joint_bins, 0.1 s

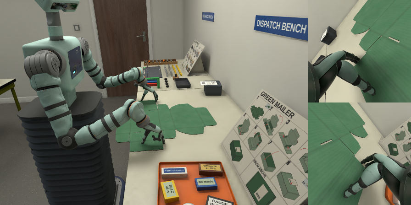R joints 13 17 -7 108 43 -99 44, 454 -241 14, -11 0 -99, 99 3 -11, 61, tips 13 -11 103, 13 89 104, 5 36 62. L joints 13 25 -13 111 49 -104 58, 439 243 20, -16 0 -99, -99 -3 16, 81, tips 13 11 103, 18 -89 104, 3 -88 106. Torso joints 299. Base. Camera 459 -1060 585, 1 91 -41, 100 -3 -5

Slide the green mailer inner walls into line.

122 127 128 136 127 125 131 188 128 128 128 128 128 128 128 128 128 123 129 128 134 128 129 127 255 128 128 128 128 128 128 128 128 128 128 128 128 128
